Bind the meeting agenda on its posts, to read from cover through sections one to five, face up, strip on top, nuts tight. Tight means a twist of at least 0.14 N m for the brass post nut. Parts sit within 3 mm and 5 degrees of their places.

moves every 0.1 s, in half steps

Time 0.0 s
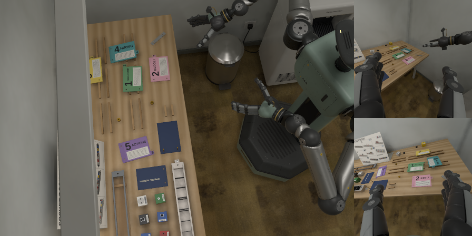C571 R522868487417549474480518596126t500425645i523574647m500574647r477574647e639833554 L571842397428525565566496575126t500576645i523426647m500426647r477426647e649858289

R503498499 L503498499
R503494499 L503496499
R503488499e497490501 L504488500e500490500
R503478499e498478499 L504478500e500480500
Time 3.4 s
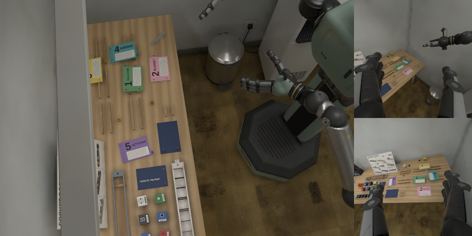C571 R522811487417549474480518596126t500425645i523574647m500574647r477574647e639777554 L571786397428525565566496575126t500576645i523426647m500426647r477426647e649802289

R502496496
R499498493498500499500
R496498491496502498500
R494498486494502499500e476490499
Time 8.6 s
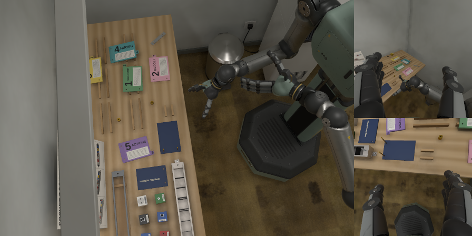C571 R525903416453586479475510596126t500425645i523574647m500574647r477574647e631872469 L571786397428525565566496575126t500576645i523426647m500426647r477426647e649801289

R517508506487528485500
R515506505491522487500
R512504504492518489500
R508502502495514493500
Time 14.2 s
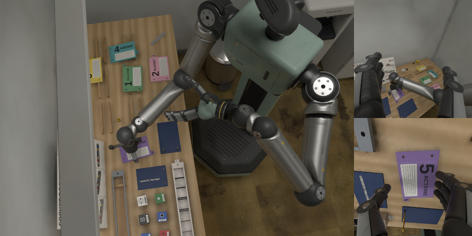C571 R443927363501600500471501596096t500441645i523555646m500555646r477555646e508861425 L501786370411525539539496592126t500576645i523426647m500426647r477426647e609801293

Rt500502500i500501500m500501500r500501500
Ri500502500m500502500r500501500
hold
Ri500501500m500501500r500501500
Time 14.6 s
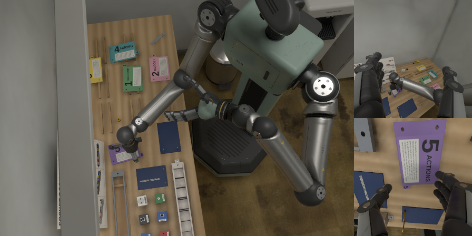C571 R443927363501600500471501596095t500443645i523555647m500555647r477555647e508861425 L501786370411525539539496592126t500576645i523426647m500426647r477426647e610801293

R504490502497500501500
R507474504496500504500
R519470507483502516500
R532478512467504530500
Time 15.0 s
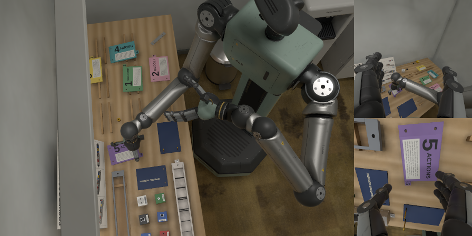C571 R445923364492599490472507596095t500443645i523556647m500556647r477555647e513864429 L501786370411525539539496592126t500576645i523426647m500426647r477426647e610801293

R542484514459506538500
R540488513460506536500e603530580
R529494510471504526500e573516556
R511498505e532506525
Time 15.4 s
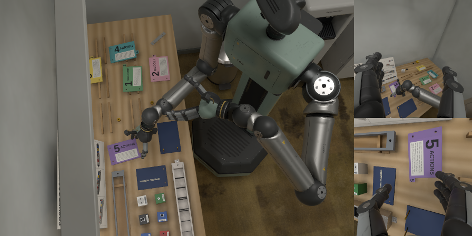C571 R452920366470590468471524593095t500443645i523556647m500556647r477555647e533872446 L502786371411525539539496592126t500576645i523426647m500426647r477426647e610801293

R500500500496500503500 L498500499
R498500499
hold
hold
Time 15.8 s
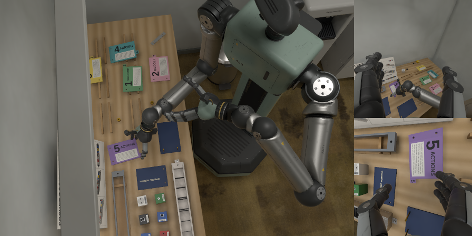C571 R451920365470589467471524592095t500443645i523556647m500556647r477555647e534872446 L501786370411525539539496592126t500576645i523426647m500426647r477426647e610801293

hold
R505498503
hold
R501498503
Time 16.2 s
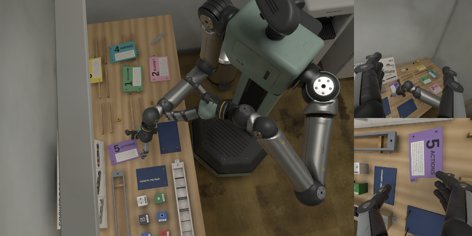C571 R452920366470589467471524592095t500443645i523556647m500556647r477555647e535872447 L502786370411525539539496592126t500576645i523426647m500426647r477426647e610801293

R501498503
hold
B500499500
B504490500
B511476501
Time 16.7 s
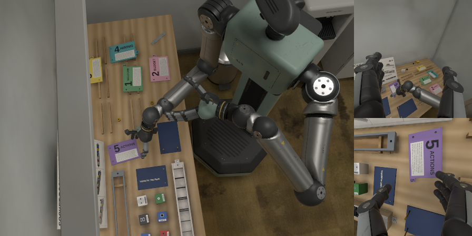C571 R452920366469589467470524593095t500443645i523556647m500556647r477555647e533872447 L501786371411524539539496592126t500576645i523426647m500426647r477426647e608801294

B517464501
B518461501
B516464500
B510478500
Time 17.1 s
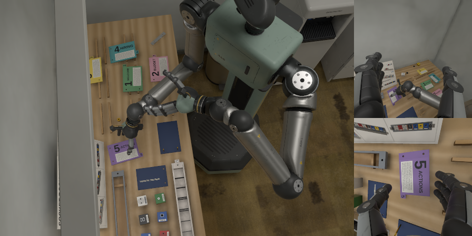C571 R432921372471590467471524592095t500443645i523556647m500556647r477555647e517872452 L481786377411526539539496592126t500576645i523426647m500426647r477426647e591801299

hold
hold
hold
hold
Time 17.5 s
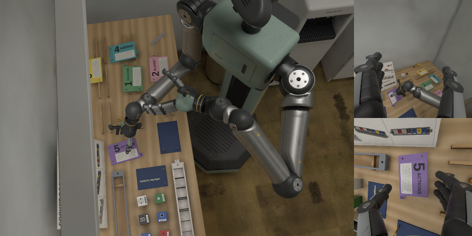C571 R434919371469589467470524592095t500443645i523556647m500556647r477555647e515872453 L484785376411524539539496592126t500576645i523426647m500426647r477426647e591801299

hold
hold
hold
hold
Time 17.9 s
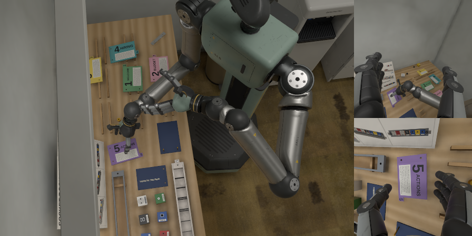C571 R432921372470590467470524592095t500443645i523556647m500556647r477555647e515872453 L480786377411525539539496592126t500576645i523426647m500426647r477426647e590801299

hold
hold
R487506482520500483500
R470512465538500468500
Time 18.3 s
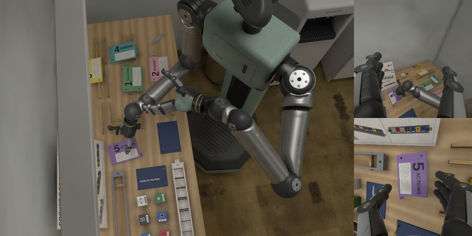C571 R432921371474592472471520594095t500443645i523556647m500556647r477555647e510871450 L483786377411525539539496592126t500576645i523426647m500426647r477426647e590801299

R463510457545498464500
R470512462542498465500
R483502480528500476500
R497494496
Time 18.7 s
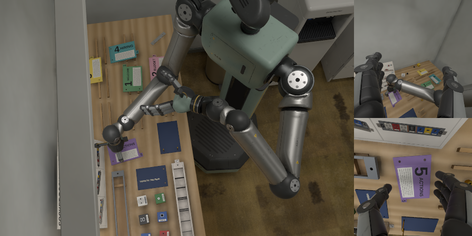C571 R426924363498600500474500597095t500443645i523556647m500556647r477555647e488861430 L481786376411525539539496592126t500576645i523426647m500426647r477426647e590801299

hold
hold
hold
hold
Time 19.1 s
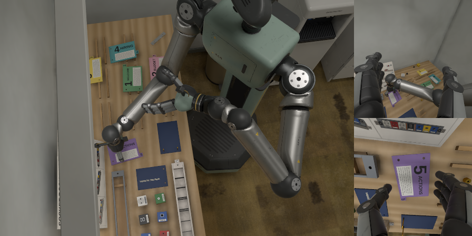C571 R426924364498600500474500597095t500443645i523556647m500556647r477555647e488860429 L482786377411525539539496592126t500576645i523426647m500426647r477426647e590801299

R498500499
R498500499
R497500501
hold
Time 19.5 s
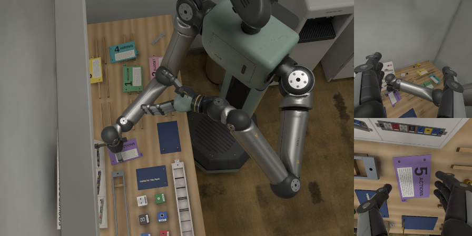C571 R425924363498600500474500597095t500443645i523556647m500556647r477555647e488860429 L482786376411525539539496592126t500576645i523426647m500426647r477426647e590801299

R499498502
hold
hold
R500518500502500501500
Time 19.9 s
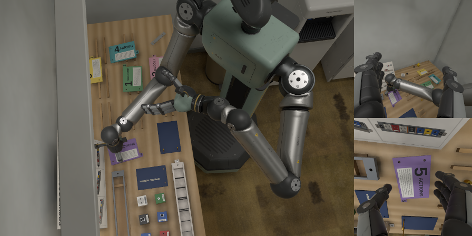C571 R425924363498600500474500597095t500443645i523556647m500556647r477555647e487860428 L482786376411525539539496592126t500576645i523426647m500426647r477426647e590801299

R500536500
R499540502
R499534502
R500526500
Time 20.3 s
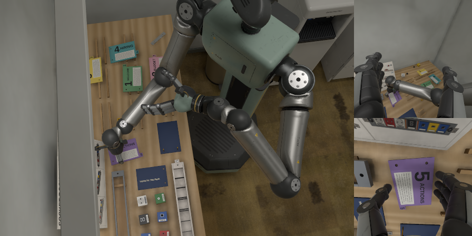C571 R424933363498600501474499597095t500443645i523556647m500556647r477555647e487859427 L482786376411525539539496592126t500576645i523426647m500426647r477426647e590801299

R502518501
R502514501
R501512503
R501506503
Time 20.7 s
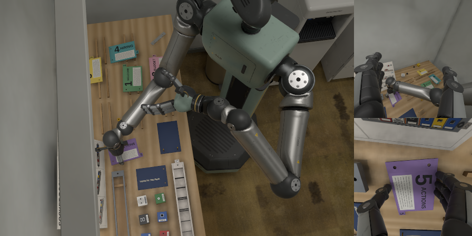C571 R424936363498600501474499597095t500443645i523556647m500556647r477556647e486858426 L482786377411525539539496592126t500576645i523426647m500426647r477426647e590801299

hold
R501504503
hold
Ri500498500m500498500r500498500
R501502503i500495500m500495500r500495500
Ri500491500m500491500r500491500
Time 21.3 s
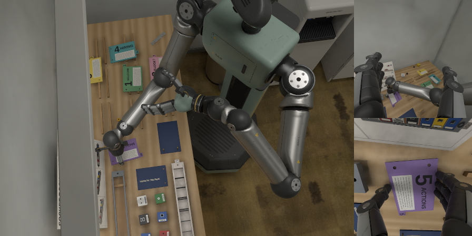C571 R424936363498600501474498597095t500443645i523555647m500555646r477555646e486858425 L482786377411525539539496592126t500576645i523426647m500426647r477426647e590801299

Ri500489500m500489500r500489500
Ri500488500m500487500r500487500
Rt500508501i500499501m500499501r500498501
Rt500509501
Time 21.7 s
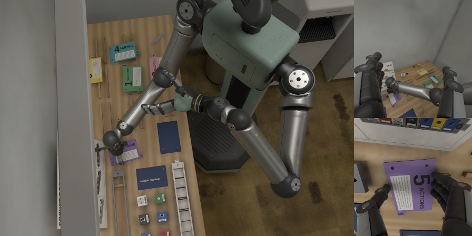C571 R424936363498600501474498597089t500441645i523547646m500547646r477547646e486858425 L482786377411525539539496592126t500576645i523426647m500426647r477426647e590801299

R504502502t500510501m500501501
R503504504500500500500t500511500i500496500m500496500r500496500
R502504505t500510500i500495500m500495500r500495500
R502502505t500509500i500494500m500494500r500494500
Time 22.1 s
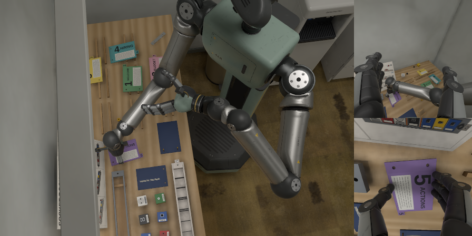C571 R424936362498600501474498597081t500450645i523548647m500548647r477548647e486858425 L482786376411525539539496592126t500576645i523426647m500426647r477426647e590801299

Rt500508500
Rt500509500i500495500m500495500r500494500
R503500504t500510500i500494500m500494500
Rt500511500
hold
Rt500513500i500493500m500493500r500493500
R504498502
Rt500515499i500492500m500492500r500492500
hold
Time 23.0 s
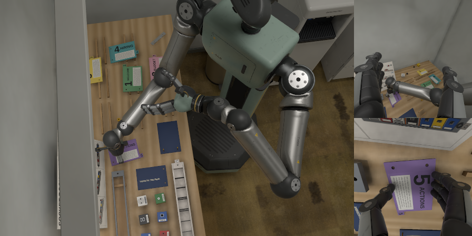C571 R424936363498600501474498597080t500450645i523548647m500548647r477548647e486858426 L482786377411525539539496592126t500576645i523426647m500426647r477426647e590801299

R501496503
R501494503
R501488503
R501480503
R502474501
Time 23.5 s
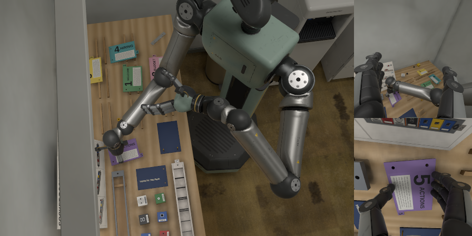C571 R424934363498600501474498597080t500450645i523548647m500548647r477548647e487858426 L482786376411525539539496592126t500576645i523426647m500426647r477426647e590801299

R502464501
R501454503
R503446504
R503448504
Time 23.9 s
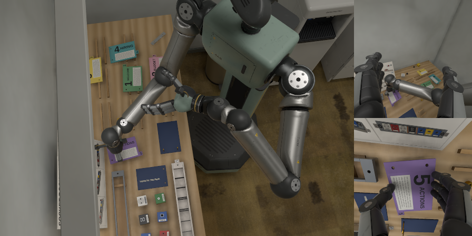C571 R425925363498600501474498597080t500451645i523548647m500548647r477548647e487859428 L482786377411525539539496592126t500576645i523426647m500426647r477426647e590801299

R501468503
hold
hold
hold
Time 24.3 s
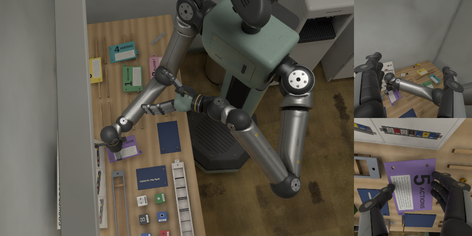C571 R425921363498600501474498597080t500450645i523548647m500548647r477548647e487859428 L482786377411525539539496592126t500576645i523426647m500426647r477426647e590801299

R502496501
R513496504500492500500
R535496511500478500500
R562498520500462500500
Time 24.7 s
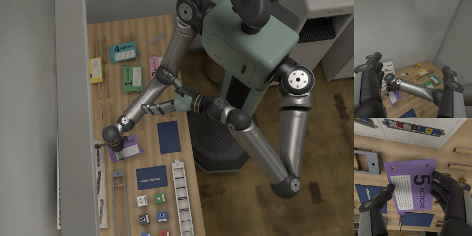C571 R428920363498600501467498594080t500450645i523548647m500548647r477548647e489861430 L482786376411525539539496592126t500576645i523426647m500426647r477426647e590801299

R586496525500448500500
R596496528498440499500
R598496528499438497500
R590498525501442498500
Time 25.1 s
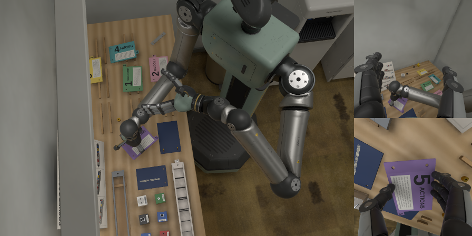C571 R448920369498600500430498571080t500450645i523548647m500548647r477548647e501868442 L482786377411525539539496592126t500576645i523426647m500426647r477426647e590801299

R571498520501454498500
R563498518501460498500e541510520
R571498520501456498500e545508522
R584496524500448500500e549508531
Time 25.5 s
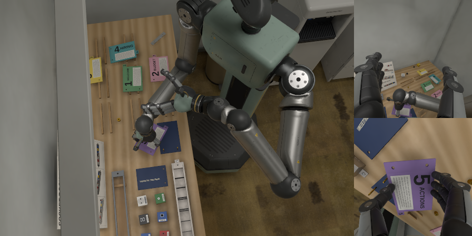C571 R464920373498600500410498543080t500450645i523548647m500548647r477548647e511871449 L482786376411525539539496592126t500576645i523426647m500426647r477426647e590801299

R594496527500440500500e552506539
R593498528500440500500
R589500527501442498500
R571506520501456498500
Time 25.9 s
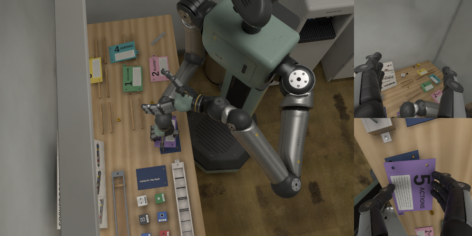C571 R484919379498600500400498498080t500450645i523548647m500548647r477548647e521872459 L482786377411525539539496592126t500576645i523426647m500426647r477426647e590801299

R542520510499474497500
R519522507499488497500
R507512504
R501502503500500500500
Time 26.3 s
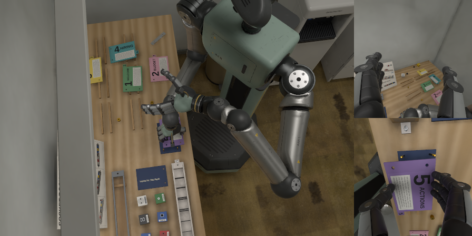C571 R490923380499600499401499485080t500450645i523548647m500548647r477548647e523872462 L482786376411525539539496592126t500576645i523426647m500426647r477426647e590801299

hold
hold
hold
hold
R503496504
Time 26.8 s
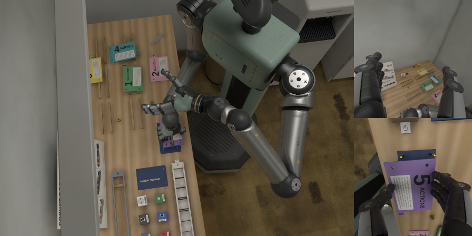C571 R490923380499600499401499486080t500450645i523548647m500548647r477548647e523872462 L482786376411525539539496592126t500576645i523426647m500426647r477426647e590801299

hold
hold
hold
R492498489
R483498476500502500500
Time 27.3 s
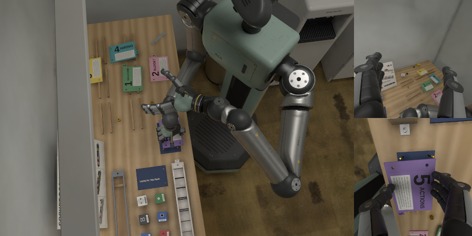C571 R489923378499600499401499486080t500450645i523548647m500548647r477548647e522872461 L482786377411525539539496592126t500576645i523426647m500426647r477426647e590801299

R483500476500504500500
R488504483
R493502492500502500500
hold
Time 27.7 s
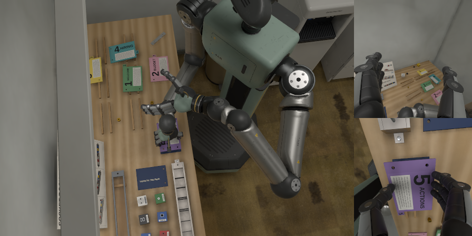C571 R487923375499600500401499488080t500450645i523548647m500548647r477548647e520872457 L482786376411525539539496592126t500576645i523426647m500426647r477426647e590801299

hold
hold
R501504503
R501508503
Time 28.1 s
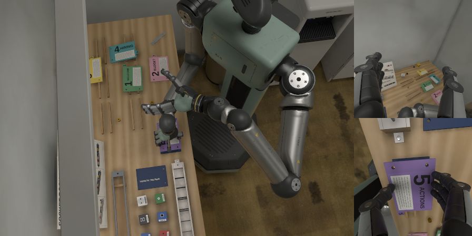C571 R487924375499600500401499488080t500450645i523548647m500548647r477548647e520872457 L482786376411525539539496592126t500576645i523426647m500426647r477426647e590801299

R501510503
R501508503
R501504503
hold
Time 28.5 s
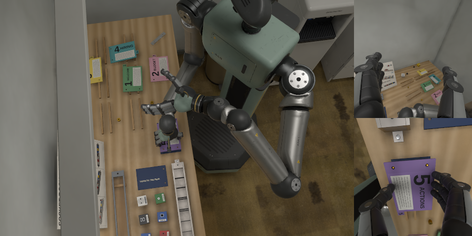C571 R487926375499600500401499488080t500450645i523548647m500548647r477548647e519872458 L482786376411525539539496592126t500576645i523426647m500426647r477426647e590801299

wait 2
R500498500499500502500
hold
R500500500
R499504502
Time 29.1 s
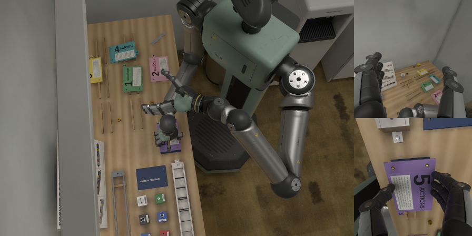C571 R487926375498600499401498488080t500450645i523548647m500548647r477548647e519872458 L482786376411525539539496592126t500576645i523426647m500426647r477426647e590801299

R501506503
R501506503
R502504501
hold
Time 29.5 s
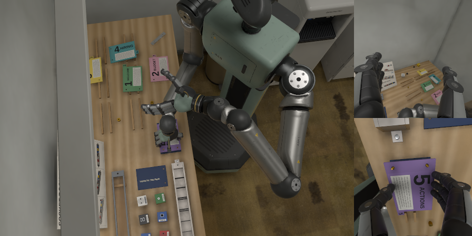C571 R487927375498600499401498488080t500450645i523548647m500548647r477548647e518872458 L482786376411525539539496592126t500576645i523426647m500426647r477426647e590801299

hold
R499508502
R501520503
R501526503
